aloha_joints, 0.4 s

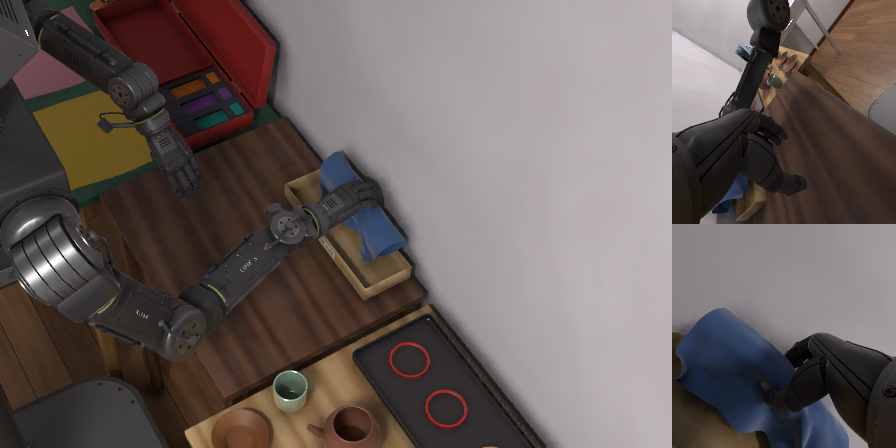R joints 22 2 -25 66 -61 -15 73, 670 -66 884, 69 9 -72, 72 9 69, 39, tips 15 15 105, 17 68 105, 2 66 107, -10 64 102, -23 62 92. L joints 50 61 -80 125 71 -42 -33, 375 117 927, 18 -2 -98, -1 100 -2, 53, tips 13 -6 104, 18 -72 105, 4 -72 105, -10 -72 102, -24 -74 92. Torso joints 811. Base. Camera -61 -1050 2373, 35 51 -79, 85 -52 5
[0.879, 1.061, -1.397, 2.179, 1.234, -0.737, -0.580, 0.66, 0.013, -0.006, 0.104, 0.018, -0.072, 0.105, 0.004, -0.072, 0.105, -0.010, -0.072, 0.102, -0.024, -0.074, 0.092, 0.383, 0.029, -0.434, 1.155, -1.059, -0.268, 1.270, 0.48, 0.015, 0.015, 0.105, 0.017, 0.068, 0.105, 0.002, 0.066, 0.107, -0.010, 0.064, 0.102, -0.023, 0.062, 0.092, 0.811, 0.000, 0.000, 0.000]

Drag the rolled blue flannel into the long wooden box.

[0.878, 1.061, -1.398, 2.178, 1.234, -0.736, -0.580, 0.65, 0.012, -0.007, 0.105, 0.018, -0.072, 0.105, 0.004, -0.072, 0.105, -0.010, -0.073, 0.102, -0.023, -0.073, 0.092, 0.373, 0.094, -0.557, 1.160, -0.934, -0.351, 1.270, 0.30, 0.013, 0.030, 0.102, 0.017, 0.067, 0.105, 0.003, 0.056, 0.104, -0.010, 0.062, 0.101, -0.023, 0.063, 0.092, 0.812, 0.000, 0.000, 0.000]
